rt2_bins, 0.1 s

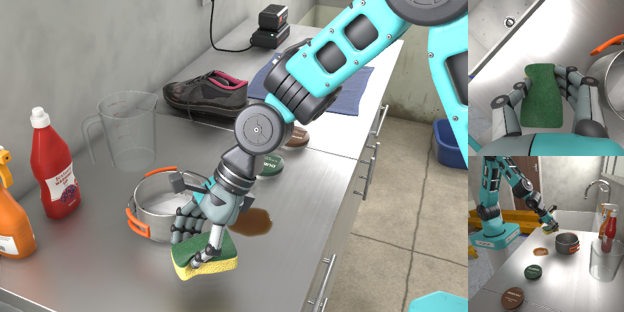R 481 37 80, 36 39 -85, 73 -68 0, 36, tips 0 -29 122, 19 19 122, 0 22 123, -19 23 123. Camera 213 484 619, 33 -75 -58, -92 -40 0

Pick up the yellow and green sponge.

0 127 117 128 128 128 114 200 128 127 128 128 128 128 128 129 128 128 129 128
